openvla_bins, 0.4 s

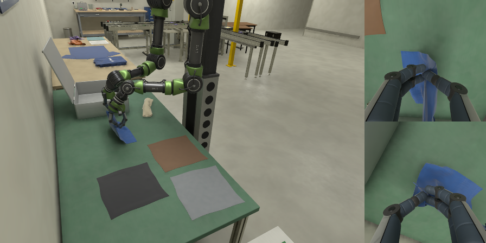R -453 -70 1431, -4 86 51, 91 24 -33, 0, tips 0 -5 141, 12 8 145, -12 7 145. L -361 21 1285, -4 86 51, -93 16 -34, 0, tips 0 5 141, 12 -7 144, -12 -8 145. Base. Camera 817, 4 -86 -51

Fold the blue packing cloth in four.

99 144 120 128 128 128 0 128 128 128 128 128 128 128 128 128 99 145 120 128 128 128 0 128 128 128 128 128 128 128 128 128 128 128 128
